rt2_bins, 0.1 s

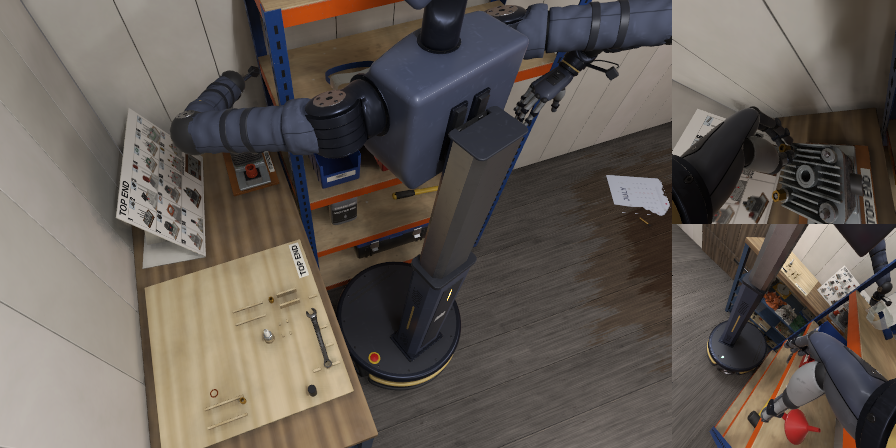R 17 -467 242, 0 0 -100, 13 99 0, 96, tips 15 -12 123, 21 106 124, 4 106 125, -13 107 122, -28 104 102. L 641 266 189, 0 1 -100, -96 -28 0, 8, tips 16 -37 124, 24 -59 125, 6 -61 125, -10 -41 66, -21 -39 59. Base. Camera -430 560 1135, 47 -30 -83, -59 -81 -4

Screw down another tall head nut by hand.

0 128 128 128 128 128 128 0 128 128 128 128 128 128 128 128 128 128 128 128 128 128 128 128 128 128 128 128 100 255 129 124 127 128 130 128 128 129 128 128 128 128 128 128 127 128 128 128
